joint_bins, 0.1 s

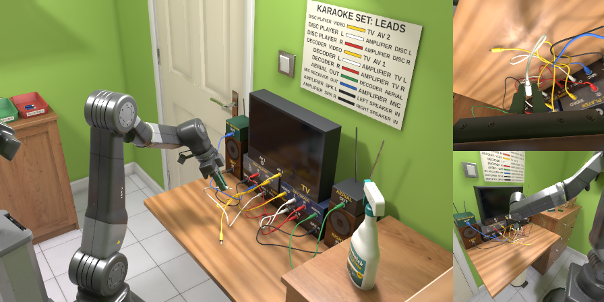R joints -16 26 93 -29 57 87, 561 -13 963, 24 -36 -90, 82 57 -1, 10. Torso joints 365. Base. Camera -393 -850 1822, 66 57 -49, 65 -76 -1

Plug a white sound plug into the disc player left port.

125 133 122 130 120 108 0 128 128 128 128
